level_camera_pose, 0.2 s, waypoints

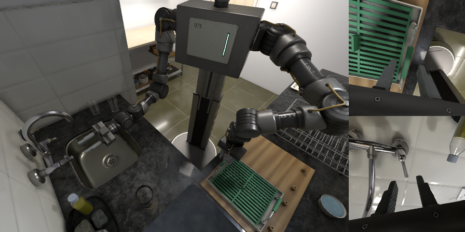R -374 591 380, -63 -3 -77, 70 41 -59, 36. L 266 672 378, 0 100 1, -67 0 74, 40. Base. Camera 1637, 2 72 70, 100 -3 0
R407648345437497423570541441036 L566668344500600501433500574040 B500500500

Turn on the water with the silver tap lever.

R404648342437497423570541441036 L567668344
